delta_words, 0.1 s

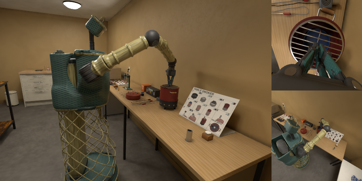R 371 279 1448, 0 100 0, 99 0 13, 5. Base. Camera 545, 1 24 97, 100 -3 0

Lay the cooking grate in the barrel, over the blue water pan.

R down 8 close 5 B500500500
